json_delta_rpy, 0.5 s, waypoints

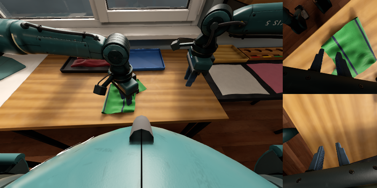R 418 -192 129, 0 0 -100, 99 -12 0, 30. L 352 61 86, -1 0 -100, 76 65 0, 30. Base. Head 0 52. Camera 105 0 432, 62 0 -78, 0 -100 0

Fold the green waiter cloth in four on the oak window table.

{"right": {"position": {"x": -5.8, "y": -11.9, "z": -0.6}, "rotation": {"roll": -0.2, "pitch": 0.2, "yaw": 7.1}}, "left": {"position": {"x": -1.0, "y": -10.6, "z": -6.1}, "rotation": {"roll": 0.0, "pitch": 0.0, "yaw": -14.7}}}
